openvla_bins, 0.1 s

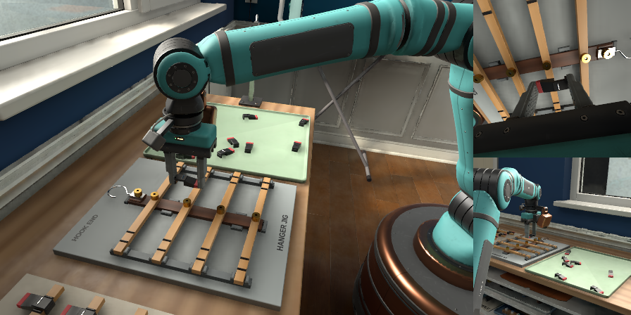R -100 43 625, -4 83 55, -98 -15 16, 49. Base. Camera 467, 4 -84 -55

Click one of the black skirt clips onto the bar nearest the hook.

117 136 114 128 128 128 90 128 128 128
